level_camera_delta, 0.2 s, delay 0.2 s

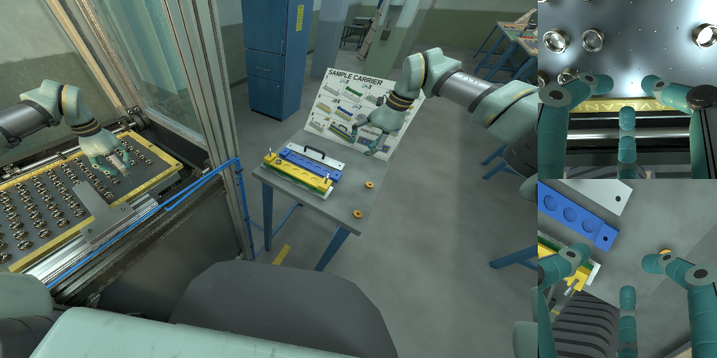R 331 373 494, -12 99 8, 79 14 -60, 48, tips 0 -47 147, 21 12 146, -21 13 146. L -503 431 442, 2 100 -1, 15 1 99, 33, tips 0 24 147, 21 -12 147, -21 -12 147. Base. Head 8 47. Camera 532, 0 74 68, 100 0 0

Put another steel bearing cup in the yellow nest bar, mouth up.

R500500500500500500499t500500500i500500500m500500500 L441520497501497502501t500500500i500500500m500500500 B500500500 E499500
